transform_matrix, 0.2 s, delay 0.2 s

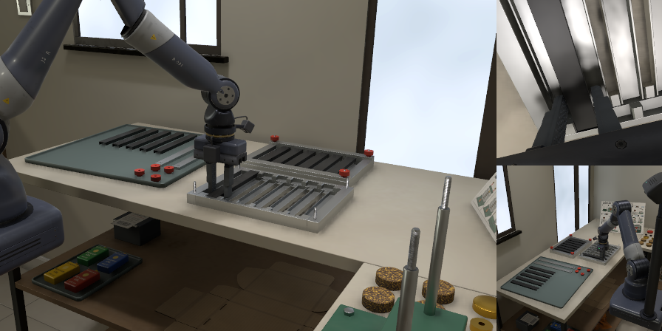R 427 -303 27, -1 0 -100, 1 -100 0, 30. Base. Camera -505 -889 445, 83 46 -31, 49 -87 1
matrix: 1.000 0.012 -0.009 0.427 0.012 -1.000 0.000 -0.303 -0.009 0.000 -1.000 0.027; gripper: 0.030
base: 0.000 0.000 0.000

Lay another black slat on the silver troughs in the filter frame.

matrix: 1.000 0.012 -0.008 0.432 0.013 -1.000 0.000 -0.291 -0.008 0.000 -1.000 0.060
